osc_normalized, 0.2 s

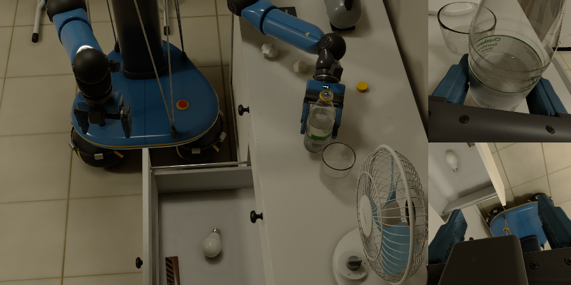R 680 -28 944, 0 0 -100, -19 -98 0, 94. L 688 490 894, 90 -24 -37, -26 -97 0, 66. Camera 1577 178 2143, -57 3 -82, 7 100 -1

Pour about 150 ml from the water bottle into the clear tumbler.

[0.000, 0.000, 0.000, 0.000, 0.000, 0.000, -1.00, 0.000, 0.000, 0.000, 0.000, 0.000, 0.000, -1.00]
